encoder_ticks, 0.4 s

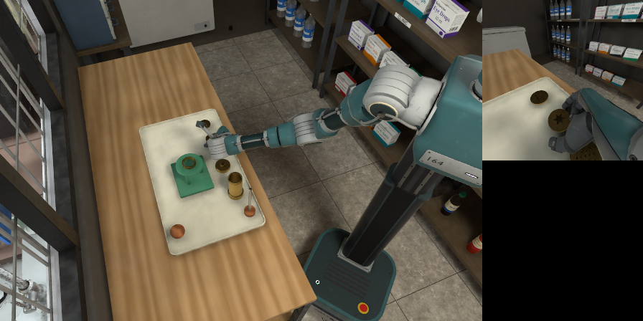R joints -15 29 51 56 -21 -75 153, 15 -734 798, -6 -60 -80, -100 9 0, 42, tips 15 8 125, 16 86 125, 6 44 74, -10 40 66, -22 39 60. Torso joints 845. Base. Camera 713 -160 1861, -50 -31 -81, -52 85 -1
1874,2377,2625,2686,1805,1195,3788,42,15,8,125,16,86,125,6,44,74,-10,40,66,-22,39,60,845,0,0,2048

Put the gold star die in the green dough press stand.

1869,2377,2630,2695,1807,1189,3783,34,15,14,125,15,77,125,6,44,74,-10,40,65,-21,38,60,845,0,0,2048
